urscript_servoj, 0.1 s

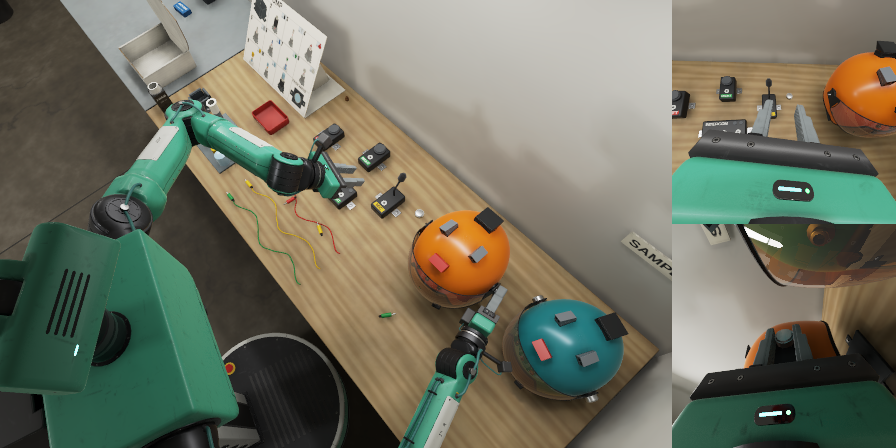R joints 27 28 -41 86 -10 -7 -41, 751 -144 158, 89 45 -8, -8 -2 -100, 25. L joints 52 57 -58 132 -151 81 67, 575 249 300, 76 0 -65, 0 -100 0, 33. Torso joints 741. Base. Camera 368 -309 1205, 10 45 -89, 89 -44 -12
servoj([0.4705, 0.4946, -0.7126, 1.4991, -0.1767, -0.1301, -0.7085]) # right
rq_move(196) # right
servoj([0.9053, 1.0001, -1.0189, 2.3089, -2.6427, 1.4172, 1.1633]) # left
rq_move(179) # left
set_torso([0.741])
set_base([0.000, 0.000, 0.0000])

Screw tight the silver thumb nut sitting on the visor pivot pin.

servoj([0.7247, 0.6413, -1.0266, 1.5629, 0.2379, -0.4038, -0.7315]) # right
rq_move(208) # right
servoj([0.9031, 1.0007, -1.0198, 2.3067, -2.6444, 1.4135, 1.1632]) # left
set_torso([0.742])
set_base([0.000, 0.000, 0.0004])
